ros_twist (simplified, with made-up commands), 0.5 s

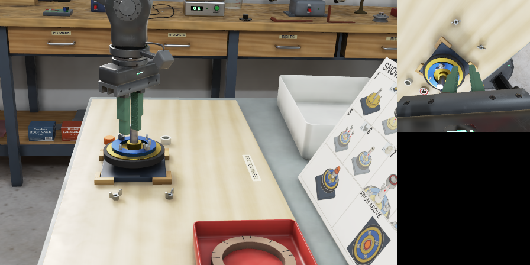R 528 -82 140, -1 0 -100, -65 -76 0, 20. Base. Camera 581 -1016 500, 7 93 -37, 100 -7 4

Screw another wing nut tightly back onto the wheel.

twist: {linear: {x: -0.029, y: -0.055, z: -0.005}, angular: {x: 0.00, y: -0.01, z: 1.78}}
gripper: {position: 0.020}
cmd_vel: {linear: {x: 0.000, y: 0.000}, angular: {z: 0.000}}
